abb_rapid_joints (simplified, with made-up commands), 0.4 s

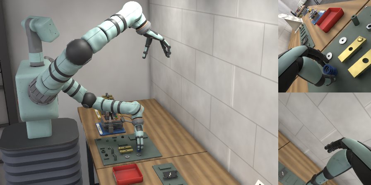R joints 130 79 -96 89 -106 95 -172, 484 -284 1464, 0 0 -100, 100 0 0, 81, tips 13 -10 103, 18 89 104, 3 90 105. L joints 41 13 -37 64 88 -80 -35, 467 4 914, 0 0 -100, -2 100 0, 32, tips 13 -17 105, 20 -62 105, 6 -61 105. Torso joints 405. Base. Camera 85 -1639 1756, 22 93 -30, 97 -24 -3
T_ROB_R: MoveAbsJ [129.9,78.9,-95.7,88.9,-105.7,94.8,-172.3], v10, fine, tool0;
T_ROB_R: g_MoveTo 80.6;
T_ROB_R: Set_thumb [12.6,-10.3,103.3];
T_ROB_R: Set_index [17.8,89.0,104.3];
T_ROB_R: Set_middle [3.4,89.6,105.3];
T_ROB_L: MoveAbsJ [41.2,12.7,-37.1,64.2,88.0,-80.0,-35.2], v10, fine, tool0;
T_ROB_L: g_MoveTo 31.7;
T_ROB_L: Set_thumb [13.0,-17.2,104.5];
T_ROB_L: Set_index [20.1,-61.8,105.3];
T_ROB_L: Set_middle [5.7,-61.3,105.4];
Set_torso [405.2];
Set_base [0.0,0.0,0.0];

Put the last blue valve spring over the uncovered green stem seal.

T_ROB_L: MoveAbsJ [41.2,12.6,-37.1,63.9,87.9,-79.8,-35.4], v10, fine, tool0;
T_ROB_L: g_MoveTo 21.9;
T_ROB_L: Set_thumb [13.0,-22.2,104.5];
T_ROB_L: Set_index [20.1,-56.8,105.3];
T_ROB_L: Set_middle [5.7,-56.3,105.4];
Set_base [0.0,0.1,0.0];
